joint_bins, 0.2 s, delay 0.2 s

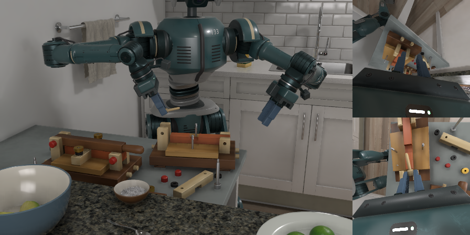R joints 88 75 -84 126 -74 70 -24, 371 -208 174, 8 45 -89, 96 -27 -6, 13. L joints 63 33 -53 90 93 -92 -46, 485 93 148, -11 -51 -85, 99 -12 -6, 28. Torso joints 405. Base. Camera 1537 -494 543, -91 26 -31, 27 96 -1

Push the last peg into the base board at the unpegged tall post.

117 146 122 132 114 125 119 0 129 118 119 123 119 128 115 65 128 128 128 128
